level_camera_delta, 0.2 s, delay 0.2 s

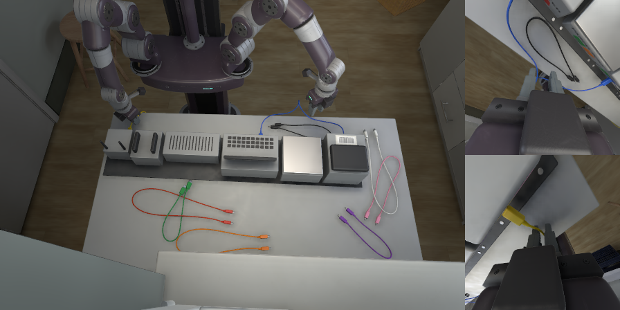R -424 1115 660, 2 100 10, -78 -4 62, 13. L 293 1022 641, 0 100 -1, -89 -1 -45, 28. Base. Camera 1139, -2 91 41, 100 2 0

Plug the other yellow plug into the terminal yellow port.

R500515501500500500497 L500500501 B500500500
